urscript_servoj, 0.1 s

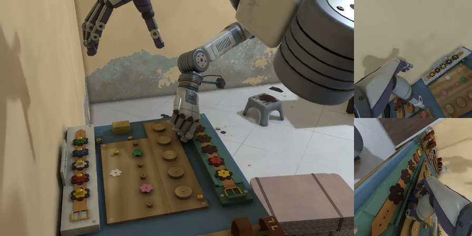R joints 31 60 -55 107 85 -42 -75, 486 -207 2, 42 4 -91, -8 100 1, 13, tips 18 26 107, 18 66 108, 7 43 66, -10 41 58, -22 41 53. L joints 94 19 -69 89 59 -97 63, 611 28 355, 0 0 -100, -100 0 0, 96, tips 15 12 123, 21 -106 124, 4 -106 125, -13 -107 122, -28 -104 102. Torso joints 705. Base. Camera 608 659 546, -12 -87 -48, -99 14 -1
servoj([0.5485, 1.0448, -0.9547, 1.8685, 1.4908, -0.7331, -1.3116]) # right
rq_move(220) # right
set_thumb([0.018, 0.026, 0.107]) # right
set_index([0.018, 0.066, 0.108]) # right
set_middle([0.007, 0.043, 0.066]) # right
set_ring([-0.010, 0.041, 0.058]) # right
set_little([-0.022, 0.041, 0.053]) # right
servoj([1.6416, 0.3302, -1.2062, 1.5602, 1.0242, -1.7003, 1.0924]) # left
rq_move(0) # left
set_thumb([0.015, 0.012, 0.123]) # left
set_index([0.021, -0.106, 0.124]) # left
set_middle([0.004, -0.106, 0.125]) # left
set_ring([-0.013, -0.107, 0.122]) # left
set_little([-0.028, -0.104, 0.102]) # left
set_torso([0.705])
set_base([0.000, 0.000, 0.0000])

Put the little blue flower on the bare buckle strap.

servoj([0.5578, 1.0551, -0.9470, 1.8974, 1.4634, -0.7452, -1.1658]) # right
rq_move(255) # right
set_thumb([0.018, 0.030, 0.105]) # right
set_index([0.018, 0.060, 0.107]) # right
set_middle([0.007, 0.043, 0.064]) # right
set_ring([-0.010, 0.041, 0.057]) # right
set_little([-0.021, 0.041, 0.052]) # right
